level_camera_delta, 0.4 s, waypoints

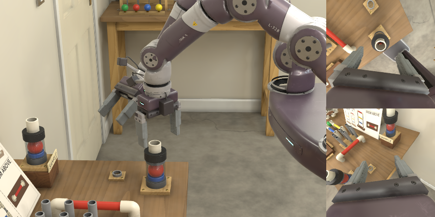R -159 634 1431, -61 57 -54, -66 1 75, 76. L -22 623 1271, 1 100 5, 80 -4 60, 94. Camera 789, -1 40 92, 100 2 0

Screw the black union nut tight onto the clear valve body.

R472500519500501501500 L489564515494503501500
